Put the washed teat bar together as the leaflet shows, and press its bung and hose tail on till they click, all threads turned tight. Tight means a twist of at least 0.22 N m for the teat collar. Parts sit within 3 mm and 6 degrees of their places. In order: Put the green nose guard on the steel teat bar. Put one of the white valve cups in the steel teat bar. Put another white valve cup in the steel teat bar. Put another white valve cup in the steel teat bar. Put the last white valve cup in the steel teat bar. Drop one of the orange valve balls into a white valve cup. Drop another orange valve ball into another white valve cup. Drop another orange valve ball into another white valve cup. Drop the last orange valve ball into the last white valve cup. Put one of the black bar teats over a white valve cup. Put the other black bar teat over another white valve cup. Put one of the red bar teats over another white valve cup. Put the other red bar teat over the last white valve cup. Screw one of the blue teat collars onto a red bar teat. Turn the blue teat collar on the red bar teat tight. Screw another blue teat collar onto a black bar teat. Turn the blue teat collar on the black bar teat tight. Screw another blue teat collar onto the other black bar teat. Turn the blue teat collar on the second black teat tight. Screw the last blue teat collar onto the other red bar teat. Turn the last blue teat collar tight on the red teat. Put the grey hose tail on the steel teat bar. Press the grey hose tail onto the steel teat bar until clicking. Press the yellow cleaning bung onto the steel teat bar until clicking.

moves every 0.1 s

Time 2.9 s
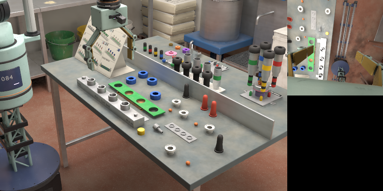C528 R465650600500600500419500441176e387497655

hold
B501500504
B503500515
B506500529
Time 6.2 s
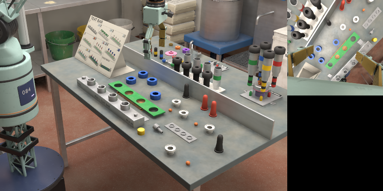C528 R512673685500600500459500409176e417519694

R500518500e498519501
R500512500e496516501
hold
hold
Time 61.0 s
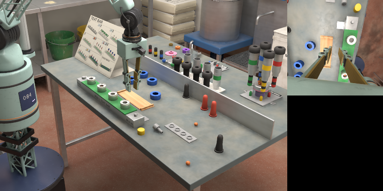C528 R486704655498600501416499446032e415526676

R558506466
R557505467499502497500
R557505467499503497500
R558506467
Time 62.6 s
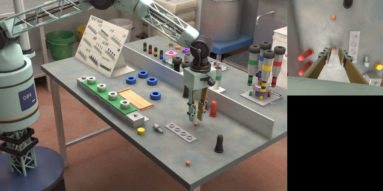C528 R558722614500600500412500453032e457591652

hold
hold
hold
R500508500
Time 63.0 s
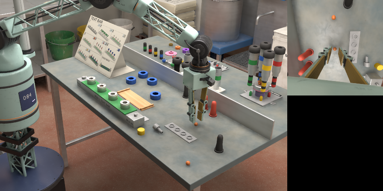C528 R558722614501600500412500453032e456590652

R501514500
R501516500
R500511500
hold
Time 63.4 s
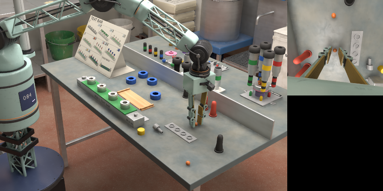C528 R558728614500600500412500453032e458593652

hold
hold
R500500500500500500482
hold
hold
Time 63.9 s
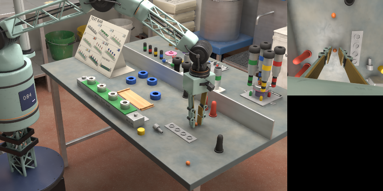C528 R558728614500600500412500453031e458593652

hold
hold
hold
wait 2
R500495500
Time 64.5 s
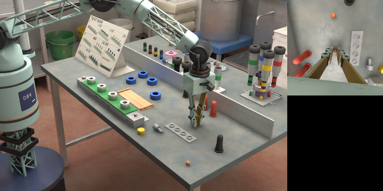C528 R558728614500600500412500453017e458593652

R498488502
R488478509
R476472517
R463472525500499500500
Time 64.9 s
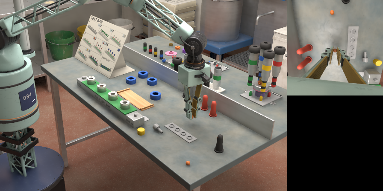C528 R551718619501600499412501452017e453582654

R453478531500498501500
R448485534501498502500
R446488536501498502500
R445491536501498502500
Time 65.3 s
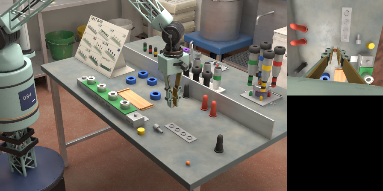C528 R529712634503600499414502450017e441557663

R445492538501497503500
R445492537501497503500
R445492536501497503500
R445492536502497503500
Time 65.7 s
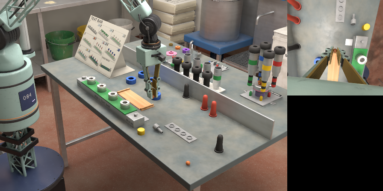C528 R505709649503600498416502446017e428539672

R445492537502497503500
R445493537501497503500
R445492537501497503500
R446493537501496504500
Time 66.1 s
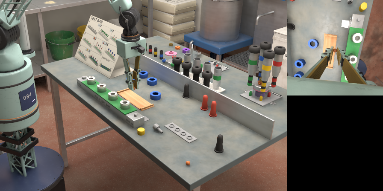C528 R481705665503600498418502442017e415525681

R445492537502495504500
R445492537502495503500
R445492536501495502500
R445493537501495503500
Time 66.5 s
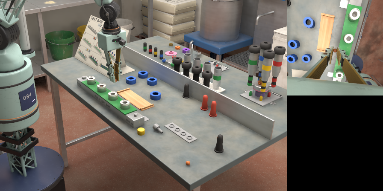C528 R458702681503600498423501436017e401515690

R446493537502495503500
R446495537502494503500
R446497537501493503500
R453503532501493503500
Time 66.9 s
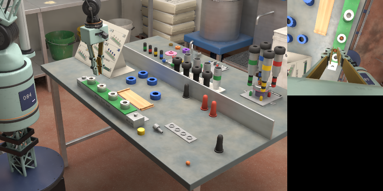C528 R435700696502600498429500430017e389507699

R462509525502494502500
R478517515502496502500
R491522506
R499519501
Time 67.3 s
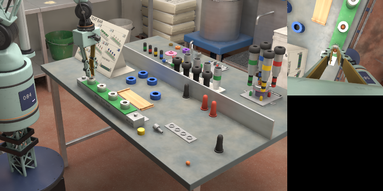C528 R426707702502600499432500426017e391508703

R501511500
R500503500
hold
R500500500
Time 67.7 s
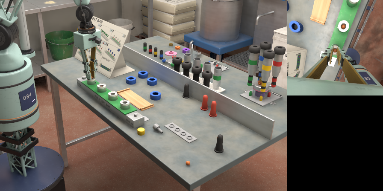C528 R426709702501600500432500426017e395510703

hold
R500501500500500500511
R500500500
hold
hold
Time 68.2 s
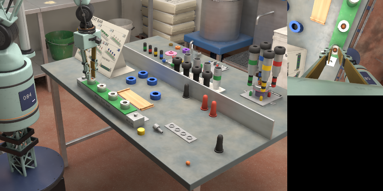C528 R426709702501600500432500426028e395510703

hold
hold
R500493500
R500485500
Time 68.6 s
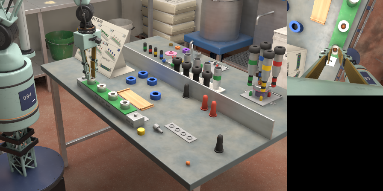C528 R426708702501600500432500426028e394510703

R500481500
R500485500
R500491500
hold
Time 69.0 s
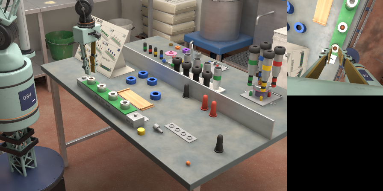C528 R426701702501600500432500426028e386506703

hold
hold
B501500500
B509496500
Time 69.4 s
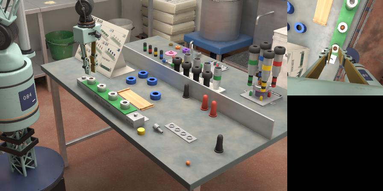C528 R426701702501600500432500426028e386506703

B521488500
B534480500
R500500499501500501500 B540477500
B538479500
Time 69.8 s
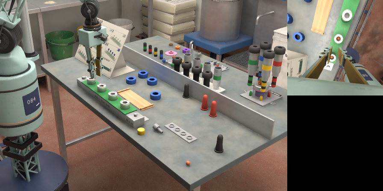C528 R436702688501600500432500426028e394506692

R500500500 B527485500
B512493500
hold
hold
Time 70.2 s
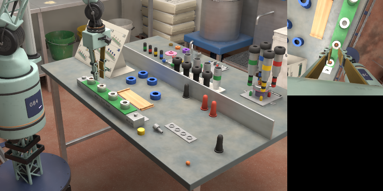C528 R440701684500600500432500426028e400506684

hold
hold
hold
hold
R504500497500501500504
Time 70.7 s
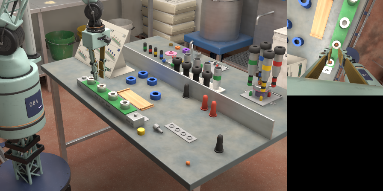C528 R440702684500600500432500426028e400506685

R511501492500502500500
R524502483500504500500
R536503475500505500500
R546505467500506500500
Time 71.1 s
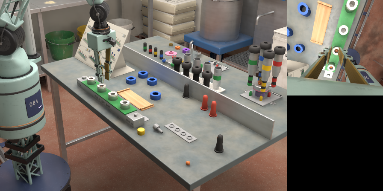C528 R449702677500600501429500430032e404508680

R552505463499507500500
R554505462499507500500
R555504461499506499500
R555505460498505498500
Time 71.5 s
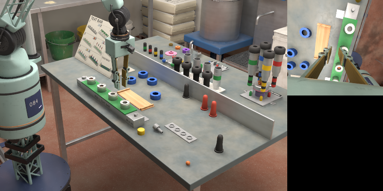C528 R472704661498600502422500437032e417516670

R554505462498505498500
R554505462498504498500
R554505461498504498500
R554505462498504498500
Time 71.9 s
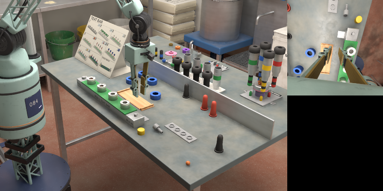C528 R495706645498600502418499442032e429527661

R555505462498503497500
R555505462498503497500
R554505461498503497500
R555506461498502498500
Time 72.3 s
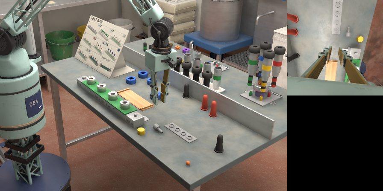C528 R518708629498600502415499447032e441539652

R555505462498502498500
R556505462498502497500
R555506461498502497500
R555506462498502497500
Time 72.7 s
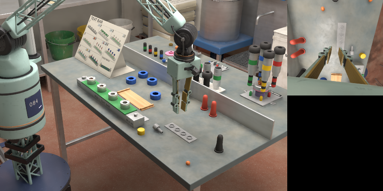C528 R541710612497600501414498449032e453557643

R555507462499502497500
R553507463499502497500
R552509465498502497500
R546511470
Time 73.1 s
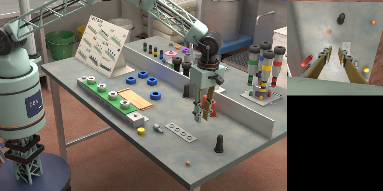C528 R564712596497600502412498452032e466581634

R541512472498501497500
R535514476
R525518484
R515519491
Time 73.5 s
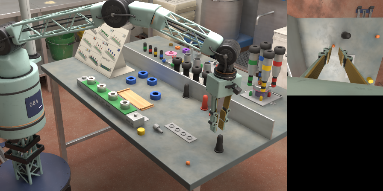C528 R578718587497600501412498453032e474605628

R507514496
R503509500
hold
hold
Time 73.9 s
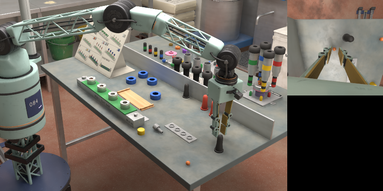C528 R580722586499600500412499453032e474608628

hold
hold
R501507501
R502514502
